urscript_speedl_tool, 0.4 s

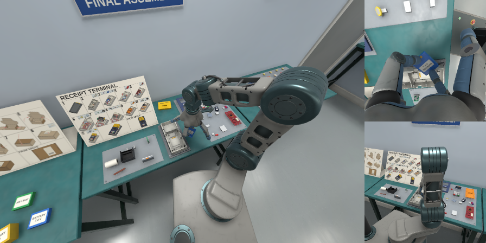R 44 585 374, 0 100 0, -48 0 -88, 35, tips 0 -27 157, 107 0 151, 0 27 157, -114 0 147. Base. Camera 676, 0 81 59, 100 0 0

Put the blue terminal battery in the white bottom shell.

speedl(in_tool([-0.088, 0.083, 0.003, 0.00, 0.01, -1.24]), a=5)
rq_move(223)
set_thumb([0.000, 0.000, 0.000])
set_index([0.000, 0.000, 0.000])
set_middle([0.000, 0.000, 0.000])
set_ring([0.000, 0.000, 0.000])
set_base([0.000, 0.000, 0.000])
